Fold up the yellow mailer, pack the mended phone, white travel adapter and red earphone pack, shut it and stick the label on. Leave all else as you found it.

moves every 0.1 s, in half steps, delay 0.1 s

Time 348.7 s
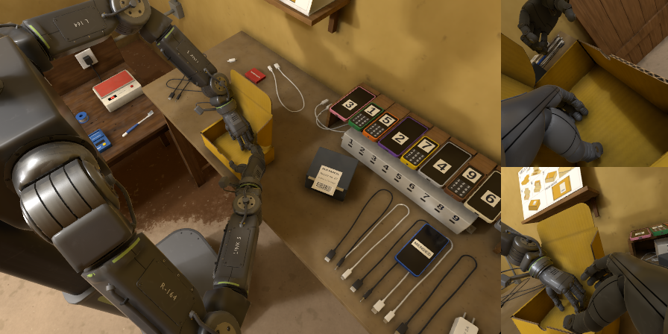C556 R478673374448546572572479566054t513506604i518572606m503573605r490573602l477575592e469641258 L472698405500600500439501579042t513486604i517432605m502433606r489431602l477429592e413598435

R516484462462486471500 L473404498488502490500t500504500m501499499
R518488457460488469500 L469396497482502487500m501497499
R520490457459488471500 L453406503477496494500
R521490460459488471500 L432428513472488502500
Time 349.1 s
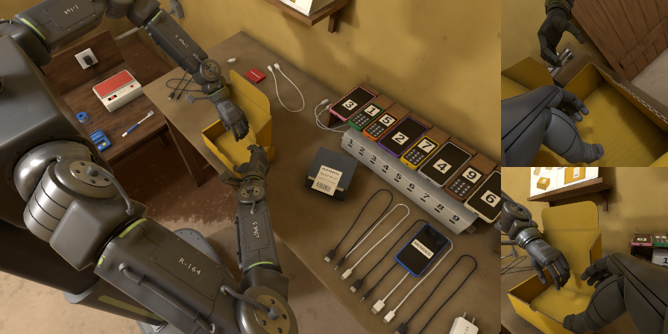C556 R481671369452566557564482575054t513506604i518572606m503573605r490573602l477575592e490617260 L468684405505600493439509579045t513489604i518432605m503432606r489431602l477429592e406590442

R518490463459486471500 L411450525468480510500
R515490466460486469500 L396466530466474516500
R514490468460484469500 L389474533465472520500
R513490469460484469500e526404547 L388478534464470522500e374512538
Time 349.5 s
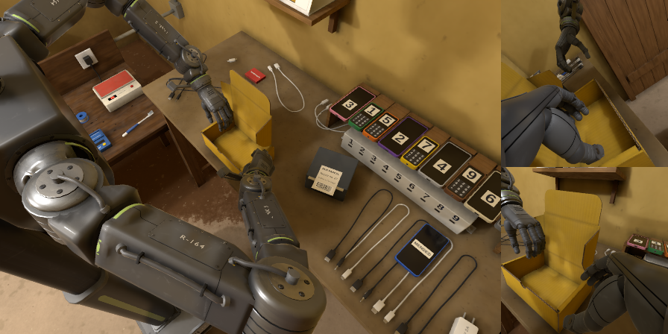C556 R484670363460583539557488581054t513506604i518572606m503573605r490573602l477575592e499598264 L455676408503597478431518570046t513490604i518432605m503431605r489431602l477429592e392585450

R510490472468486476500 L389478533464470522500e367522532
R505494481477490484500 L388480534464470522500e361526522
R501496490488494493500 L392480532465472520500e363524511
L398484532465472517500e367528500
